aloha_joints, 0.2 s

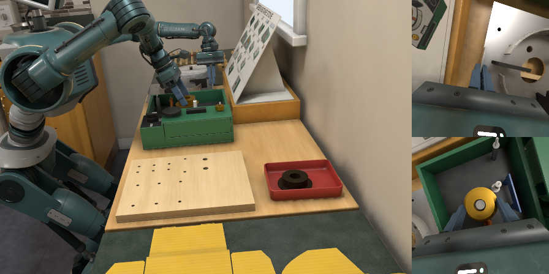R joints 121 8 -117 108 -92 68 109, 443 -6 76, 42 -9 -90, -19 -98 1, 70. L joints 92 44 -96 64 -67 82 -76, 569 277 40, -3 -34 -94, -100 7 1, 3. Torso joints 252. Base. Camera 407 -1280 506, 7 91 -41, 99 -11 -8
[1.603, 0.769, -1.673, 1.116, -1.175, 1.427, -1.334, 0.03, 2.106, 0.140, -2.042, 1.891, -1.608, 1.194, 1.900, 0.63, 0.252, 0.000, 0.000, 0.000]

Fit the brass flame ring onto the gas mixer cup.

[1.602, 0.767, -1.674, 1.112, -1.174, 1.429, -1.333, 0.00, 2.122, 0.148, -2.024, 1.884, -1.583, 1.209, 1.878, 0.63, 0.251, 0.000, 0.000, 0.000]
